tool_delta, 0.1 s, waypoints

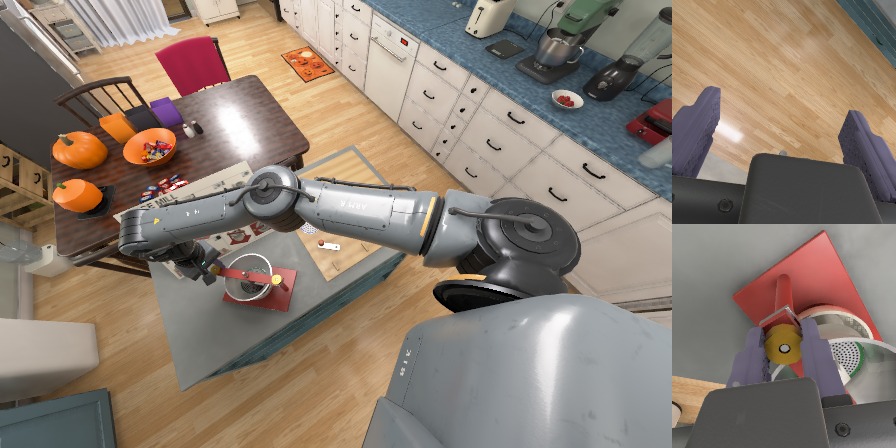R -374 685 189, 0 100 0, 55 0 84, 27. L -369 411 -291, 0 100 0, 45 0 89, 94. Base. Head -63 63. Camera 1742, 0 89 45, 100 0 0

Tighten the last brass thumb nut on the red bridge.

R500500500500500501517 L500500500 B500500501 E504499
